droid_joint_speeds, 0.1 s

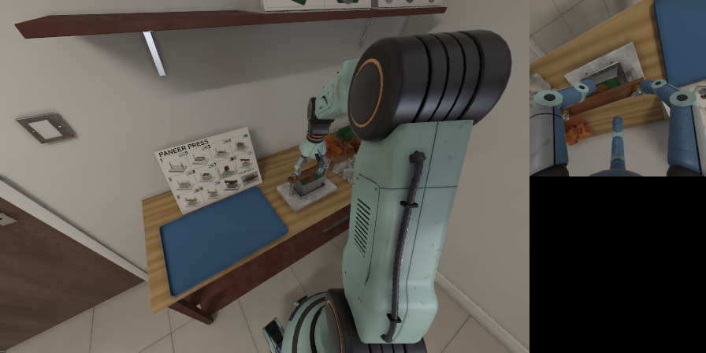R joints 30 15 103 3 52 -68, 408 -245 225, 5 -5 -100, 81 58 1, 73, tips 0 -44 146, 38 22 147, -39 22 146. Torso joints 280. Base. Camera 42 170 712, 61 -35 -71, -50 -86 0

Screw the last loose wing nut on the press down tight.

[0.52, -0.35, 0.57, -0.03, -0.57, 0.03, 0.48, 0.000, 0.000, 0.000, 0.000, 0.000, 0.000, 0.000, 0.000, 0.000, 0.000, 0.000, 0.000, 0.00]
